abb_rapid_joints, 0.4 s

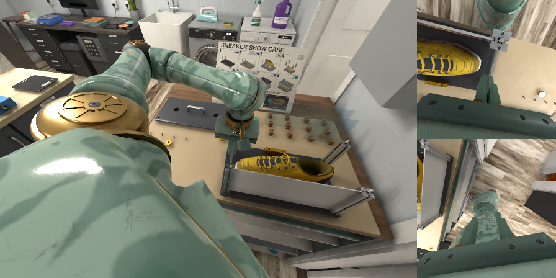R joints 120 37 -82 136 157 -111 147, 262 -122 1187, 0 0 -100, -17 -99 0, 38. L joints 79 71 -82 138 115 -108 -34, 321 277 1007, 0 0 -100, -71 70 0, 2. Torso joints 378. Base. Head 57 49. Camera 95 65 1411, 35 55 -76, 84 -54 0
T_ROB_R: MoveAbsJ [120.2,37.4,-81.9,136.3,157.1,-111.5,146.6], vmax, fine, tool0;
T_ROB_R: g_MoveTo 37.8;
T_ROB_L: MoveAbsJ [78.6,71.1,-81.7,137.5,115.3,-108.1,-34.0], vmax, fine, tool0;
T_ROB_L: g_MoveTo 2.4;
Set_torso [378.1];
Set_base [0.0,0.0,0.0];
Set_head [57.2,49.4];

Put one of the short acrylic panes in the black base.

T_ROB_R: MoveAbsJ [120.1,37.3,-81.9,136.1,157.1,-111.5,146.5], vmax, fine, tool0;
T_ROB_L: MoveAbsJ [76.1,70.8,-82.2,136.9,111.6,-106.1,-35.2], vmax, fine, tool0;
T_ROB_L: g_MoveTo 0.0;
Set_base [0.1,-0.1,0.0];
Set_head [57.1,49.3];
